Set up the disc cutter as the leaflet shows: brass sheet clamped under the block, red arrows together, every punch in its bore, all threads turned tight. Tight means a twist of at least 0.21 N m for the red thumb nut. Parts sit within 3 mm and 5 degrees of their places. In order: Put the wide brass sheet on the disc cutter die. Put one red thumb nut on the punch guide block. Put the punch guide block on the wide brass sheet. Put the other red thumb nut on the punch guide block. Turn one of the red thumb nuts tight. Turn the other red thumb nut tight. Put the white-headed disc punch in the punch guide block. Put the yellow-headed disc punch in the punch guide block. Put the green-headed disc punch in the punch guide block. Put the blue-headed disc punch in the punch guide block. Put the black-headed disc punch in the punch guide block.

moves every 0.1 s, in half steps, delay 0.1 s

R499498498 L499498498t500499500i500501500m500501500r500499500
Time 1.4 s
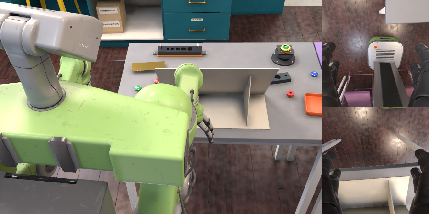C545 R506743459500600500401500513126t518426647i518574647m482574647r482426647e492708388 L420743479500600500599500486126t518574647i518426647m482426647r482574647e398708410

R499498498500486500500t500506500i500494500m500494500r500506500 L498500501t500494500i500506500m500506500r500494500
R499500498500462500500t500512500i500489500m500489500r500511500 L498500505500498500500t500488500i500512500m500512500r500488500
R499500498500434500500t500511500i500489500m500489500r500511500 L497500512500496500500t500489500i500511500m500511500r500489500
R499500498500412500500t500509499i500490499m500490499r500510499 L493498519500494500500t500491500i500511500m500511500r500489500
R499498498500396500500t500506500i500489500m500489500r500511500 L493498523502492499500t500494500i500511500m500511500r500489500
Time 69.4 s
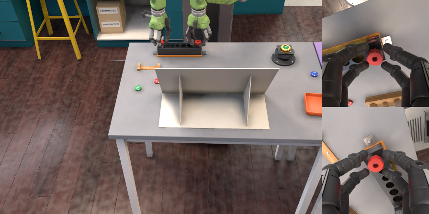C545 R479757612500600500531500595022t519481646i518519647m482519647r482481647e483710687 L522758609500600500598500480022t518519647i518481646m482481647r482519647e572723661

R501498502500390500500e500520496 L501500502500390500500
R501498502500388500500 L501498502498388501500
R502502504500388500500 L501500502500390500500
R501498502500390500500 L501498502500390500500
R501498502500390500500e501512497 L501500502500390500500e504482505
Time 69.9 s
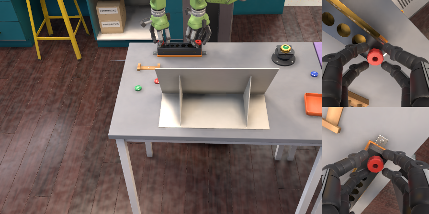C545 R479757612500600500445500584022t519481646i518519647m482519647r482481647e483710687 L522758609500600500578500563022t518519647i518481646m482481647r482519647e572722661

R501498502500390500500e500526496 L501498502500390500500e509474509
R503498501499390498500 L501498502498390501500
R502500504500390500500e501496502 L501500502498390501500
R501498502500396500500 L499498503498396501500
R501500502500434500500 L501498502500432500500
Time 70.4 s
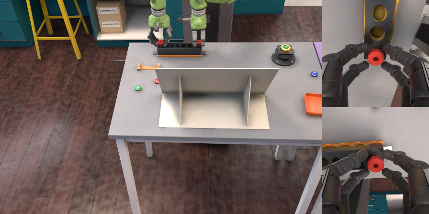C545 R479758612500600500400500492022t519481646i518519647m482519647r482481647e483711687 L522758609500600500482500598022t518519647i518481646m482481647r482519647e572723661

R500498500500474500500 L501498502
hold
R501498502
Rt500502500i500497500m500497500r500503500 Lt500497500i500502500m500503500r500497500
R502498504499502498500t500505500i500495500m500495500r500505500 L501498502500502500500t500495500i500504500m500505500r500495500
R501498502500504500500i500495500m500495500r500505500 L501498502500504500500t500495500i500504500m500505500r500495500
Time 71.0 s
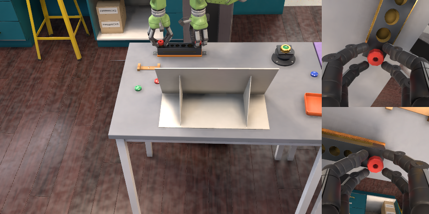C545 R479757612500600500402500481020t519482646i518518647m482518647r482482647e483710687 L522758609500600500471500596019t518517647i518482646m482482647r482518647e572723661

R501500502500504500500t500505500i500495500m500495500r500506500 L501500502500506500500t500495500i500505500m500505500r500495500
R501500502500504500500t500505500i500495500m500495500r500506500 L501500502t500495500i500505500m500505500r500495500
R501500502500506500500t500505500i500495500m500495500r500506500 L501498502500504500500t500495500i500505500m500505500r500495500
R501498502500506500500t500505500i500495500m500494500r500506500 L501498502500506500500t500495500i500505500m500505500r500494500
R501498502500508500500t500499500i500495500m500499500r500501500 L501500502500510500500t500500499i500505500m500505500r500499500e503492503
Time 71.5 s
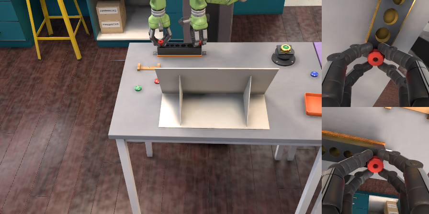C545 R479758612500600500401500485005t519490647i518511647m482511647r482490647e483711687 L522758609500600500475500597006t518510647i518489647m482490647r482511647e572723661

R501500502498518501500t500501499i500498499m500497498r500503498 L501500502498518501500t500497499i500503499m500503499r500496499
R501500502498552501500t500506497i500492496m500491496r500509496 L501500502498552501500t500493497i500508496m500509496r500490495
R501500502500588500500t500511495i500487493m500485493r500515493 L501500502500586500500t500488495i500514493m500513493r500483492
R501498502500606500500t500510496i500487494m500485493r500515493e500526491 L501498502500604500500i500514493m500512493
R503496501500610500500t499509496i500487494m500486493r500515493 L501496502500610500500t500490496i500514494m500514493r500485493
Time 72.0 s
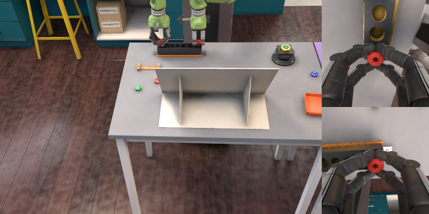C545 R479758612500600500402500521000t519493645i518506645m482507646r482494646e483713687 L522758609500600500510500599000t519506646i518493645m482494645r482507646e572721661

R503496501500608500500t499507497m500487494 L501496502500610500500
R501496502500610500500t499507497i500488494e500510496 L501496502500610500500
R501496502500610500500e499500498 L501496502500610500500i500514494r500487494e503486503
R501496502501610502500 L501496502500610500500
R501496502501610502500m500486494r500513493 L501496502500610500500
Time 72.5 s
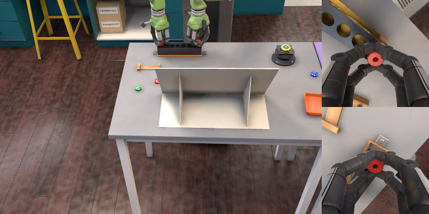C545 R479758612500600500472500596000t519496645i518504645m482505645r482496645e483717686 L522758609500600500592500538000t520504645i518494645m482497644r482504645e573716662

R501496502498610501500 L501496502500610500500
R501496502498610501500 L502496504500610500500t499491496i500514493m500512494r500486493
R501496502500610500500 L502496504500610500500
R501498502502610499500 L501496502500610500500e501494502
R501498502500610500500 L503496501500610500500
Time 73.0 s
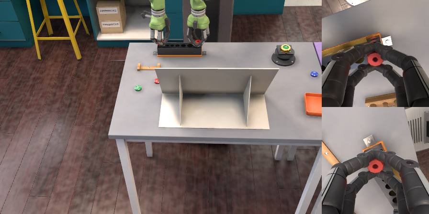C545 R479758612500600500564500577000t519496645i518504645m482505645r482496645e483723684 L521758609500600500583500444000t520503645i518494646m482497645r482504645e574712663

R501496502501610502500 L503496503498608501500e500502500
R501498502501610502500 L503496501498610501500e500504500
R501498502500608500500 L503496501500610500500
R501496502500608500500 L503496501500610500500
R501498502500610500500e501466508 L503496501500608500500e497502499
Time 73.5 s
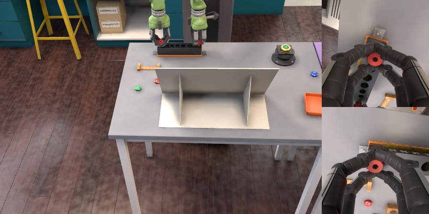C545 R479758612500600500599500490000t519496645i518504645m482505645r482496645e483723684 L521758609500600500500500400000t520502645i518494646m482497645r482503645e574711663

R501498502500610500500 L503496501500610500500
R503498501500612500500 L503496501498610501500e500506500
R501498502500610500500 L503496501498610501500
R501496502500610500500e499510494 L503496501500610500500e500502500
R501498502500610500500e499498498 L503496501500610500500e499502498
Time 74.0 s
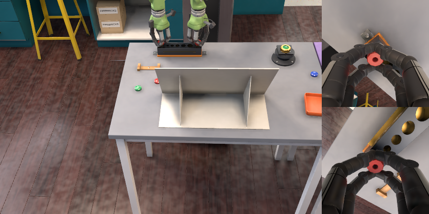C545 R479758612500600500547500412000t519496645i518504645m482504645r482496645e483723684 L521758609500600500417500444000t520502645i518494645m482497645r482504645e574712663

R501498502500610500500 L503496501500610500500
R501498502498610501500 L503496501500610500500
R501498502498610501500e501476508 L502496499500610500500e497504499
R503496501500610500500e501468511 L502496499501610502500e497514497
R503498501500610500500 L500496500501610502500
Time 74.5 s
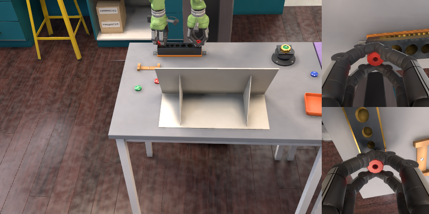C545 R479758612500600500462500408000t519496645i518504645m482504645r482496645e483722684 L522758609501600500404501528000t520502645i518494645m482497645r482504645e574711663

R501498502498602501500 L500496500498602501500
R503498501498566501500 L500496500498568501500
R503496501500526500500
Lt499493496i500512494m500510495r500488494
L501494502500500500500t499492496i500514493m500512494r500486493
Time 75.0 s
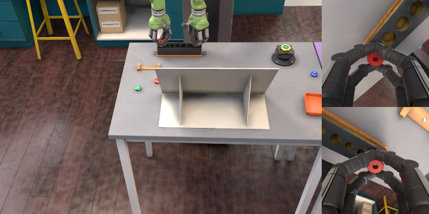C545 R479758612499600500412500453000t519496645i518504645m482504645r482496645e483722684 L522758609500600500444500583000t520502645i518494645m482497645r482504645e575710664

Li500515493m500513494
Lt499493496i500513494m500511495r500488494
Lt499495498i500510496m500508497r500490496
Lm500508496
L500494500
L500492500t499494497i500511495m500509495r500489495
Lt499493496i500512494m500510495r500488494
Lt498492496i500514494m500512494r500486493
Lt498491495i500515492m500513493r500485492
Lt499490495i500516492m500514493r500484492
Rt499506497i500490495m500488494r500512494 Lt499492496i500514493m500512494r500486493
R501498502500498500500t499499499i500499498m500498497r500502497 L501492502500496500500t499501499i500504497m500502498r500497497
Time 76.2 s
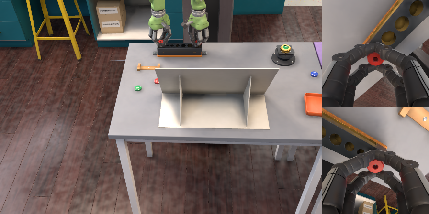C545 R479758612500600500412500453000t519496645i518504645m482504645r482496645e483722684 L522758609500600500444500583000t520502646i518494646m482498645r482504646e574710664

R501498502500494500500t499489501i500510501m500509500r500490500 L501492502500494500500t499512501i500492500m500489501r500509500
R503496501500488500500t499486502i500515502m500514501r500485501 L501494502500490500500t499516501i500487501m500484501r500514501
R503496501498468501500t500486502i500516502m500515502r500485502 L501494502498470501500t499515501i500486501m500483501r500515501
R501500502500432500500t500493501i500509501m500512502r500488502 L501500502500432500500t499507500i500491500r500511500
R499500503500404500500t500499501i500503501m500504501r500497501 L501502502500402500500t500501500i500497500m500496500r500504500
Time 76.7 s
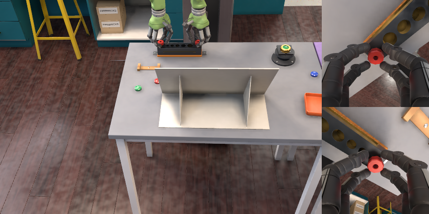C545 R479758612499600500426500432024t518480647i518520646m482520646r482480646e483721684 L522757609500600500425500566023t519520647i518481646m482480647r482519646e574711663

R501500502500392500500t500501500m500499500 L501500502500390500500t500499500m500501500r500500501
R501500502500390500500i500499500r500502500 L501500502500390500500i500501500r500498500
R501498502500388500500 L502500504500390500500i500501500
R501498502500390500500 L502500504500390500500
R502498504500390500500 L501498502500390500500
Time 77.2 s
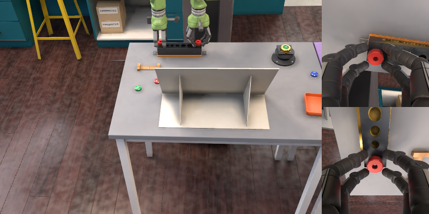C545 R479758612500600500505500400023t518481647i518519647m482519647r482480647e483717686 L522757609500600500401500485022t519519647i518481646m482481646r482519647e573715662

R501498502500390500500 L501498502500390500500
R501498502500390500500 L501498502500390500500
R501498502500390500500 L501500502500390500500
R501498502500390500500e501490502 L501500502500390500500
R501500502500390500500e500498500 L501498502500390500500
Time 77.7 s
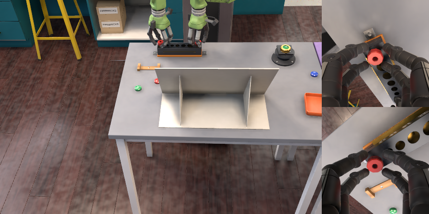C545 R479758612500600500586500449023t518481647i518519647m482519647r482481647e483713687 L522757609500600499459500409022t519519647i518481646m482481646r482519646e572721661

R501498502500390500500e499504498 L501498502500390500500
R501498502500390500500 L501500502502390499500
R501498502500390500500e500498500 L501500502502390499500
R501500502500390500500 L501498502500390500500
R501498502500390500500 L501498502498390501500
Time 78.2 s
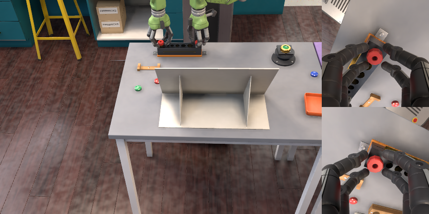C545 R479758612500600500585500552023t518481647i518519647m482519647r482481647e483712687 L522757609500600500561500421022t519519647i518481646m482481646r482519646e572722661

R502498504500390500500 L502500504500390500500
R502498504500390500500e501514497 L501500502500390500500e508470507
R501500502500390500500e500526496 L501498502500390500500
R500498500498388501500e500518496 L499498503499388503500e508470507
R501500502500390500500e500508500 L501500502498390501500e507482506
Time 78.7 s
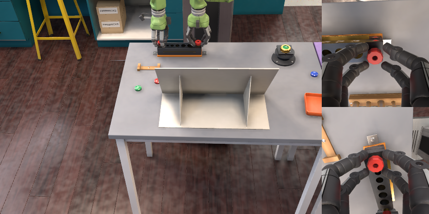C545 R479758612500600500513500599023t518481647i518519647m482519646r482481647e483712687 L522757609501600500600499497022t519519647i518481646m482481646r482519646e572719661

R501496502500390500500e499504498 L501498502498390501500e503486503
R502502504500390500500e500508500 L501500502500390500500e500502500
R501498502499390498500e500506500 L501498502501388502500e500502500
R501498502499390498500 L501498502500390500500
R500498500500390500500 L501498502500390500500
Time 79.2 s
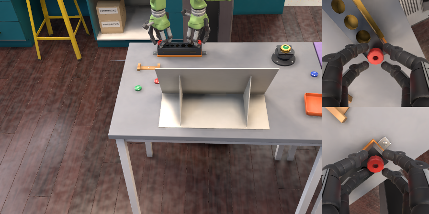C545 R479758612500600500419500558023t518481647i518519647m482519646r482481647e483714687 L522757609500600500549500587022t519519647i518481646m482481646r482519646e573717662

R501498502500388500500e501486502 L501498502498390501500
R501500502500388500500 L501500502500390500500
R501498502500410500500e501498502 L501500502500410500500e496510495
R501498502500452500500 L501498502500450500500
hold
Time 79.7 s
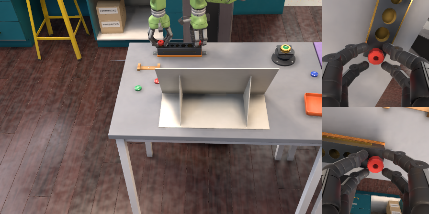C545 R479758612500600500402500482023t518481647i518519647m482519646r482481647e483712687 L522757609500600500471500596022t519519647i518481646m482481646r482519646e572721661

hold
L501498502
Rt500505500i500495500m500495500r500506500 L501498502500502500500t500495500i500505500m500505500r500495500
R501498502498502501500 L501498502500504500500
R501498502498504501500t500505500i500495500m500495500r500506500 L501500502500504500500t500495500i500505500m500505500r500495500
R501498502500506500500t500505500i500495500m500495500r500506500 L501500502500504500500t500495500i500505500m500505500r500495500
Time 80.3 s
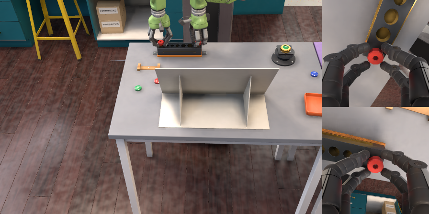C545 R479758612500600500402500482014t518485647i518515647m482515647r482485647e483712687 L522757609500600500472500596014t519515647i518485646m482485647r482515646e572721661

Rt500505500i500495500m500495500r500506500 L501500502500506500500t500495500i500505500m500505500r500495500
R501498502500504500500t500505500i500495500m500495500r500506500 L501498502498506501500t500495500i500505500m500505500r500495500
R501500502500508500500t500505500i500495500m500495500r500501499 L501498502498506501500t500499500i500505500m500505500r500495500
R501500502500512500500t500500499i500494500m500499500 L501498502500510500500t500499500i500501500m500501500r500499500
R501500502500530500500t500510495i500485493m500484493r500518492 L501500502500530500500t500488494i500516492m500516492r500484492
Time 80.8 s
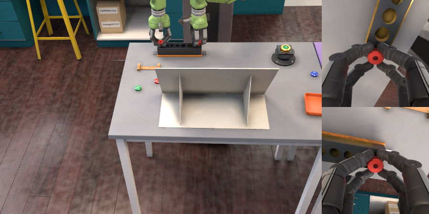C545 R479758612500600500401500488003t518491647i518510647m482511647r482490647e483712687 L522757609500600500477500597005t519511647i518490647m482490647r482510647e572721661

R501500502500566500500t500521488i500471482m500469481r500533481 L501500502500568500500t500477487i500531481m500530481r500469481
R502500504500596500500t500523487i500469478m500466478r500535478 L501498502500596500500t500478487i500531480m500530481r500470481
R501496502498608501500t500523485i500467476m500467476r500535475 L501496502500608500500t499478487i500531479m500531479r500469479
R501494502498610501500t499523485i500466474m500467475r500535473 L501494502500610500500t498478486i500532477m500532477r500469478
R501494502500610500500t498524484i500464472m500466474r500537471e499510494 L501494502498610501500t498475483i500536473m500535473r500466474
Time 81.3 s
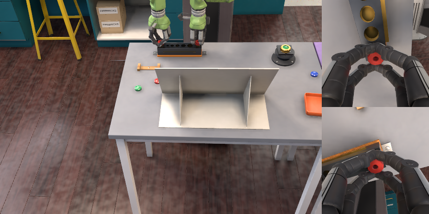C545 R479758612500600500416500555000t520498643i518504644m482502643r482497644e483717686 L522758609500600500546499589000t520503644i518496644m482497644r482503643e573718662

R501494502500610500500e500502496 L501494502498610501500
R501496502500610500500e500498496 L502496504500610500500e503484503
R501496502501610502500 L503496501500610500500r500465473
R501496502500610500500i500462470m500465473 L503496501500608500500i500537472e503476503
R501496502500610500500 L503494501500608500500
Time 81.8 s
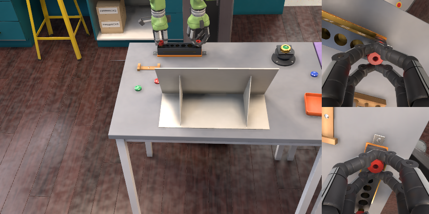C545 R479758612500600500499500600000t520500643i518505645m482502644r482497645e483719685 L521758609500600500599500511000t520502643i518495645m482497644r482503644e574713663

R501496502500610500500r500538470 L503494501498610501500e501492502
R501496502501610502500 L503496501498610501500i500538471
R502496504500608500500 L503494501500610500500t498477484
R502496504500608500500 L503496501500610500500
R502496504500610500500e501468508 L503496501498610501500e497508499
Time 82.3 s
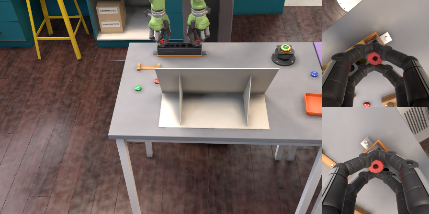C545 R479758612500600500582500557000t520500643i518506646m482502644r482497645e483724684 L521758609500600501565501424000t520501643i518495645m482497644r482503644e574710663

R503496503500610500500 L503496501498610501500m500536472e497516497
R503496503500610500500i500460468 L503494501498610501500e497510497
R503496503500610500500 L503496501500610500500i500539470
R503496501500610500500 L503496501499610498500
R503496501500610500500e501474506 L503496501498610501500r500464473e497504499
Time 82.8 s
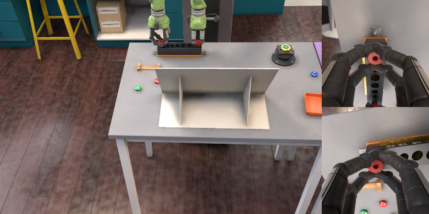C545 R478758612500600500596500472000t520501642i518506646m482503644r482498645e483723684 L521758609500600501482501402000t520500643i518494646m482498644r482503644e574711663

R503496501500610500500 L503496501498610501500
R504496500498612501500m500463472 L503496501498610501500t498480487i500537473m500532476r500467476e499504498
R503496501498610501500e500514496 L503496501500610500500t498483490i500534477m500528480r500469479e499504498
R502498504500612500500t499520487 L502496499500610500500t498482488i500537473m500531476r500464474
R501498506500612500500m500461470e499504498 L502496499500610500500t498480486i500541468m500534473r500460470e499498498
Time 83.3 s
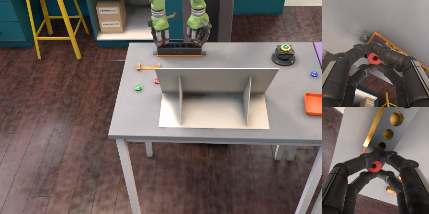C545 R479758611500600500531500405000t520501641i518508647m482506645r482499645e483722684 L521758609500600500409500460000t520498642i518493646m482499644r482506646e574712663

R502498505500612500500e500500500 L502498499498610501500r500460469e499504498
R505500506500610500500 L504498498498612501500i500543467r500459468
R503500503500610500500i500458466e502490504 L502498499500612500500e499498498
R506502504500612500500r500534472e501486506 L501500497500612500500i500545466
R508502503502592499500 L501502497500592500500m500530475e499504498
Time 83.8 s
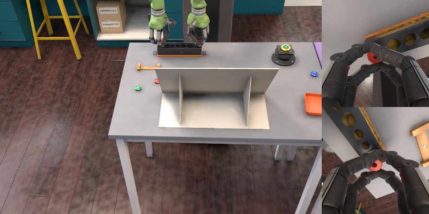C545 R478757612500600500431499427000t521502641i518508647m482508646r482502643e483721684 L521757610500600500421500561000t520496640i518490647m482503642r482510647e574711663

R507502501500552500500 L504506498500552500500
L502506499i500543467m500529476
Rm500457468 Lm500530475
Rr500533473
Rt498517489i500460470m500459471r500530476 Lt499485490i500541470m500527478r500460472
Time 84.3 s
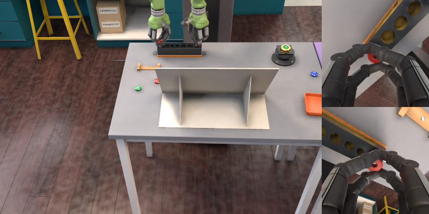C545 R478757612500600499412499453000t520502641i518508647m482510647r482502643e483722684 L522756609500600500444500583000t519495640i518490648m482503642r482509646e574711663

R504502500502496499500t499504497i500476484m500475485r500514490 L500506500501498502500t499498498i500526484m500512491r500476486
R504502500502494499500t499487504i500500496m500498497r500490501 L500506500501494502500t499516504i500502496m500489502r500499497
R505502502500490500500t499480505i500510499m500509499r500480503 L500506500500488500500t499523506i500491499m500479505r500510500
R505502502500468500500t499481506i500510500 L500504500500466500500
R509502505502428499500t499480506i500510502r500481505 L503504501500428500500t499514504i500491501m500477507
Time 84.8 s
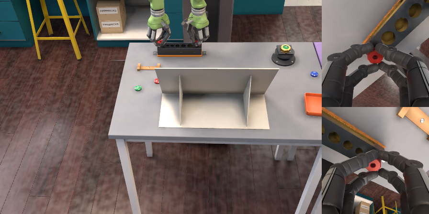C545 R477757612499600499414499448000t520497641i518512645m482514646r482496642e483722684 L521757610500600500439500579010t519512645i518487646m482499640r482514646e574712663

R511504506502396499500t498478507r500482505 L504504498500398500500t500504501i500496500m500475507
R510506508502382499500t498474507r500487503e502478514 L504506498500384500500i500499500m500477506
R504498505500382500500t499494501r500496500e501474511 L502500504500382500500t500499500m500496501
R500498504500384500500t500504499r500503499e500486504 L500498504500384500500m500505500e499508498
R499500503500382500500t500507499r500505499 L499500503500384500500m500508499
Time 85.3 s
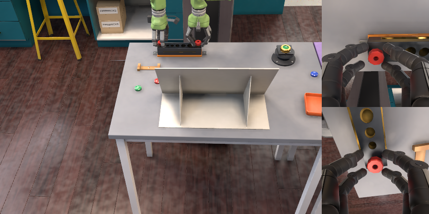C545 R479758612500600500500500400027t518476647i518519647m482519646r482477647e483717686 L522757609500600500401500489022t518519647i518481647m482476647r482519647e573716662

R500500500500384500500 L501500502500386500500
R500500500500386500500 L501500502500384500500
R501498502500384500500t500501500 L501500502500384500500
R501498502500384500500 L501498502500384500500
R502498504500384500500e501492502 L501498502502384499500
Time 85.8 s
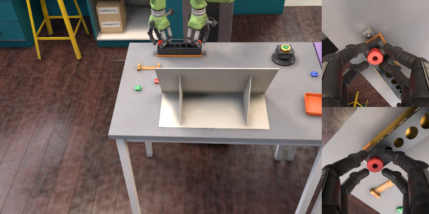C545 R479758612500600500580500440023t518481647i518519647m482519646r482481647e483713687 L522757609500600500449499414022t518519647i518481647m482481647r482519647e573720662

R502500504500384500500 L501500502502384499500
R501498502500384500500e500502500 L501500502500386500500
R501498502500406500500 L501498502500406500500
R501498502500450500500 L501500502500448500500
R501498502500484500500
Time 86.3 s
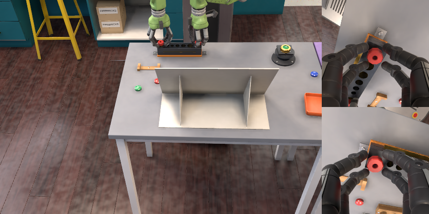C545 R479758612500600500595500530023t518481647i518519647m482519646r482481647e483712687 L522757609500600500540500408022t518519647i518481647m482481647r482519647e572723661

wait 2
R501500502
hold
L502502504
hold
L501502502
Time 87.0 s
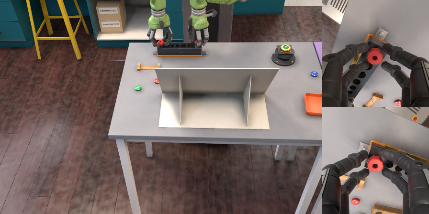C545 R479758612500600500595500531023t518481647i518519647m482519646r482481647e483712687 L522758609500600500541500409022t518519647i518481647m482481647r482519647e572723661

hold
hold
R501498502500502500500t500502500i500498500m500499500r500502500 L501498502500502500500t500498500i500502500m500502500r500498500
R501498502500504500500t500506500i500494500m500496500r500505500 L501498502500504500500t500495500i500505500m500505500r500495500
R501498502500504500500r500505500 L501498502500504500500t500495500m500505500r500495500e503492501
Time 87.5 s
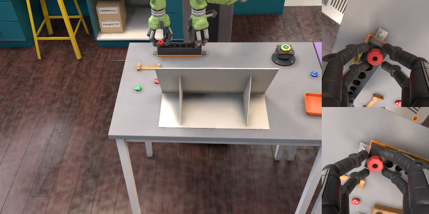C545 R479758612500600500596500529018t518483647i518517647m482518646r482482647e483712687 L522758609500600500539500408018t518517647i518483647m482482647r482517647e572723661

R501500502500504500500t500506500i500494500m500496500r500505500e500510500 L503500501500504500500t500495500i500505500m500505500r500495500e503490503
R501500502500506500500t500506500i500494500m500496500r500505500e500512500 L502500504500506500500t500495500i500505500m500505500r500494500e503492503
R501500502500506500500t500506500i500494500m500496500r500505500e500508500 L502500504500506500500t500495500i500505500m500505500r500494500e503496503
R501496502498508501500t500500499i500494500m500495500r500505500 L501498502500508500500t500495500i500505500m500506500r500494500e501492502
R503498501500518500500t500499499i500497499m500495500r500505500 L501500502500518500500t500495500i500505500m500506500r500499500
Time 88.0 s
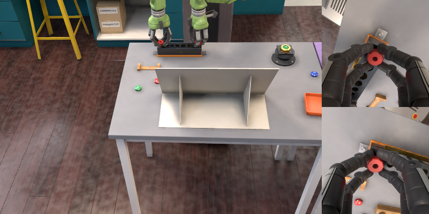C545 R479758612500600500597500524004t518490647i518509647m482512647r482490647e483713687 L522758609500600500534500406003t518509647i518489647m482490647r482511647e572721661

R503500501500554500500i500499499m500499500r500505500 L501498502500554500500t500499500i500506500m500501500r500500499
R501500502500590500500t500508497i500490495m500492496r500509496 L501498502500590500500t500494497i500509496m500510496r500489496
R501498502500610500500t500518492i500476487m500478488r500522487 L503500501500610500500t500482490i500525485m500526485r500472485
R501498502500614500500t500526485i500465476m500466477r500533476 L503498501498614501500t500473483i500538472m500537473r500460473
R501496502500616500500t500527483i500465474m500464475r500532476 L503496501498616501500t499473481i500542467m500538469r500457467
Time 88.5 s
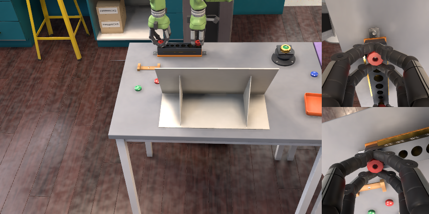C545 R479758612500600500588500452000t519492646i518501644m482509645r482499644e483718686 L521758609500600501461501408000t520501644i518492647m482498644r482508646e573717662

R501496502501616502500t500530481i500464471m500461471r500533473 L503496501498616501500t498475483m500536471r500457468
R501494502501616502500 L504496500498616501500m500534472
R501494502498616501500t500500501i500504503m500500502r500496504 L503496501499614503500t498480485i500542468
R503494501498616501500t499504500m500496501 L502496499500614500500e500488500
R503494501500616500500m500493499r500491505 L502496499500616500500t498482487i500544467e499496498
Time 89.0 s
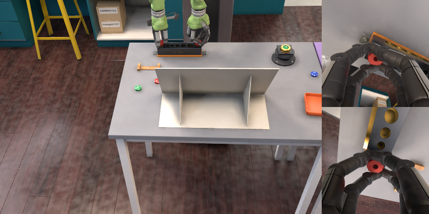C545 R479758612500600500505500400000t519489648i518497644m482515649r482506642e483723684 L522758610500600500401500484000t520495641i518490647m482501643r482508647e574712663

R503498501500618500500t500502499m500489498 L497498499500618500500r500457467e499502498
R502502504500618500500t500515493i500492495m500476489r500504497 L496500500501616502500i500545466m500532474r500456466
R500504504500616500500t500528485i500480485m500459476r500517488 L495500502501616502500e500502500
R500506504502608499500t500537476i500470473m500447461r500525477 L498500501500608500500
R502506505502570499500t500533478i500467472m500448462r500526478 L498500501500570500500r500455465
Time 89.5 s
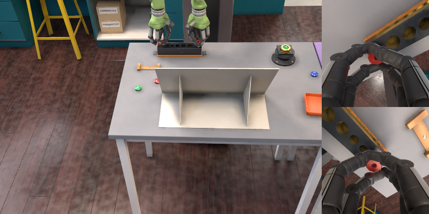C545 R479757612500600500418500442000t518490647i518496643m482518650r482511638e483723683 L522758609500600500434500575000t520494640i518489648m482502643r482508647e574712663

Ri500468473r500523480e501488511
Rm500448462r500522482 Lr500456466
hold
R499500503500500500500 L499498503500500500500
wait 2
Rt500533478i500468473
Rt500532478
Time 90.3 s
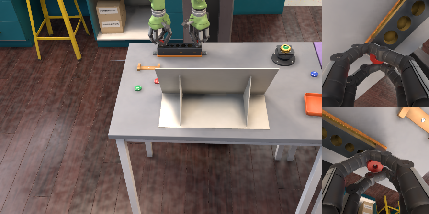C545 R479757612499600500412500453000t519490647i518497642m482517650r482511637e483723683 L522757609500600500444500583000t520495641i518489648m482502643r482509648e574711663

Ri500469473m500450463r500522482 Lt498483487r500455465
R499498503t500525483i500477480m500456471r500514489 Lt498489492i500539473m500525481r500462473
Rt500505493i500501496m500479487r500491502 Lt499508501i500516490m500502496r500485490
R499496503t500484499i500527504m500505496r500467509 L497496503t499523505i500490498m500478503r500511498
R499494503t500479501i500534506m500512498r500462510 Lt499529506i500483499m500472504r500518499
R502482504i500537509r500459512 L498486505500498500500t499530508m500473506r500518500
R505472502t500493501i500520503r500461509 L502474504500496500500t498519503i500490501r500513500e496500495
